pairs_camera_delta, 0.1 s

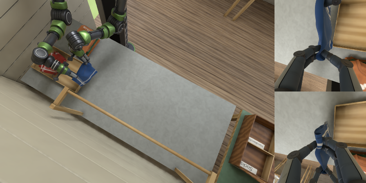R -422 -104 955, 26 28 93, -84 -40 35, 0, tips 0 -13 145, 12 3 146, -12 3 146. L -363 -206 983, 15 45 88, -85 -40 35, 0, tips 0 10 142, 12 -3 146, -12 -5 144. Base. Camera 1157, 5 -24 -97

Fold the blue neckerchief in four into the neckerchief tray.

R: position x=+1 y=+28 z=+6 rotation rx=-1.2 ry=+1.7 rz=-0.5 thumb thumb_x=+0 thumb_y=+24 thumb_z=-12 index index_x=+0 index_y=-18 index_z=-10 middle middle_x=+0 middle_y=-20 middle_z=-11 | L: position x=+2 y=+28 z=+5 rotation rx=-1.3 ry=+1.7 rz=-0.5 thumb thumb_x=+0 thumb_y=-18 thumb_z=-10 index index_x=+0 index_y=+18 index_z=-10 middle middle_x=+0 middle_y=+14 middle_z=-7 | base forward=+0 left=+0 turn_left=+0.0
